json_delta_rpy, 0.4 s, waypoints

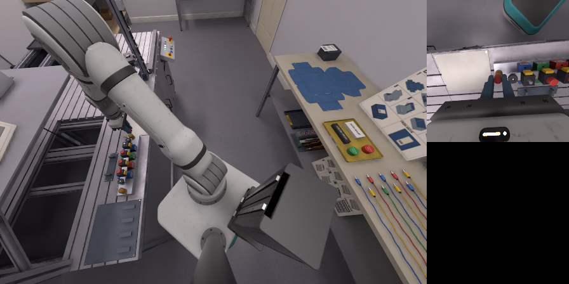R 569 3 107, 0 0 -100, -68 74 -1, 17. Base. Camera -39 96 734, 28 -40 -87, -82 -57 0

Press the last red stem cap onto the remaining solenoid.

{"arm": {"position": {"x": -34.3, "y": 64.7, "z": 17.6}, "rotation": {"roll": 0.3, "pitch": 0.2, "yaw": 0.0}, "grip": 0.00}, "base": {"forward": -0.2, "left": 0.0, "turn_left": 0.0}}
